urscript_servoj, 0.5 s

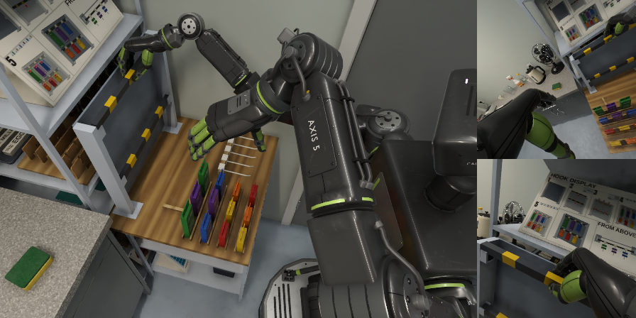R joints 74 29 5 50 40 -72 -8, 712 -426 437, 41 34 -85, 91 -14 39, 9, tips 15 34 124, 20 59 126, 4 57 125, -12 55 121, -27 56 109. L joints 135 5 -84 78 97 -98 74, 422 -67 583, 0 0 -100, -100 0 0, 96, tips 15 12 123, 21 -106 124, 4 -106 125, -13 -107 122, -28 -104 102. Torso joints 461. Base. Camera 418 304 1044, -2 -59 -80, -100 -2 4
servoj([1.2985, 0.5046, 0.0821, 0.8677, 0.6933, -1.2595, -0.1434]) # right
rq_move(231) # right
set_thumb([0.015, 0.034, 0.124]) # right
set_index([0.020, 0.059, 0.126]) # right
set_middle([0.004, 0.057, 0.125]) # right
set_ring([-0.012, 0.055, 0.121]) # right
set_little([-0.027, 0.056, 0.109]) # right
servoj([2.3604, 0.0796, -1.4647, 1.3630, 1.6867, -1.7140, 1.2994]) # left
rq_move(0) # left
set_thumb([0.015, 0.012, 0.123]) # left
set_index([0.021, -0.106, 0.124]) # left
set_middle([0.004, -0.106, 0.125]) # left
set_ring([-0.013, -0.107, 0.122]) # left
set_little([-0.028, -0.104, 0.102]) # left
set_torso([0.461])
set_base([0.000, 0.000, 0.0000])

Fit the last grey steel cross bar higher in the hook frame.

servoj([1.3052, 0.5035, 0.0771, 0.8437, 0.6898, -1.2629, -0.1426]) # right
rq_move(255) # right
set_thumb([0.014, 0.053, 0.117]) # right
set_index([0.020, 0.048, 0.122]) # right
set_middle([0.004, 0.054, 0.124]) # right
set_ring([-0.012, 0.051, 0.120]) # right
servoj([2.3609, 0.0806, -1.4643, 1.3647, 1.6871, -1.7142, 1.3003]) # left
